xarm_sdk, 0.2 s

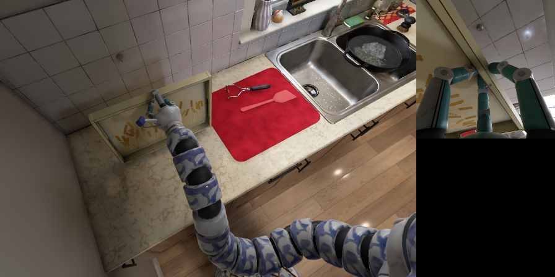R 829 107 333, 100 -1 -9, 4 -87 50, 11, tips 0 -16 145, 12 6 146, -10 0 143. Camera 335 182 916, 41 -23 -88, -49 -87 0
arm.set_servo_cartesian([828.7, 107.1, 333.0, 100.4, -59.7, 80.6])
arm.set_gripper_position(64)
arm.move_thumb(0.0, -16.2, 144.8)
arm.move_index(12.3, 5.9, 145.6)
arm.move_middle(-10.1, 0.0, 143.5)

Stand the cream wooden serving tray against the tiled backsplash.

arm.set_servo_cartesian([871.3, 57.5, 340.1, 100.4, -59.7, 80.8])
arm.set_gripper_position(3)
arm.move_thumb(0.0, -10.3, 142.4)
arm.move_index(1.1, -0.9, 139.6)
arm.move_middle(-0.8, 1.2, 140.0)
